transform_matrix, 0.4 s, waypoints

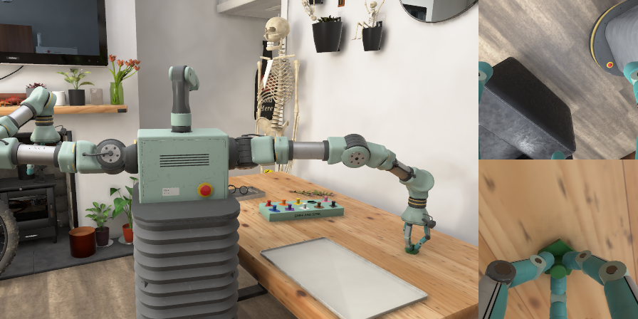R -96 -819 27, -1 0 -100, 57 82 0, 13, tips 0 -14 147, 12 7 147, -13 8 147. L 276 458 287, 0 0 -100, 0 -100 0, 142, tips 0 82 147, 71 -41 147, -71 -41 147. Base. Camera -1198 114 609, 95 -24 -21, -24 -97 2
right matrix: -0.819 0.574 -0.006 -0.096 0.574 0.819 -0.001 -0.819 0.004 -0.004 -1.000 0.027; gripper: 0.013; thumb: 0.000 -0.014 0.147; index: 0.012 0.007 0.147; middle: -0.013 0.008 0.147
left matrix: 1.000 0.000 -0.002 0.276 0.000 -1.000 0.002 0.458 -0.002 -0.002 -1.000 0.287; gripper: 0.142; thumb: 0.000 0.082 0.147; index: 0.071 -0.041 0.147; middle: -0.071 -0.041 0.147
base: 0.000 0.000 0.000

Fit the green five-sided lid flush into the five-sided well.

right matrix: -0.811 0.585 0.000 -0.072 0.585 0.811 -0.003 -0.811 -0.002 -0.002 -1.000 0.081; gripper: 0.011; thumb: 0.000 0.010 0.132; index: -0.016 -0.009 0.125; middle: 0.016 -0.009 0.125
left matrix: 1.000 0.000 -0.003 0.276 0.000 -1.000 0.001 0.457 -0.003 -0.001 -1.000 0.288
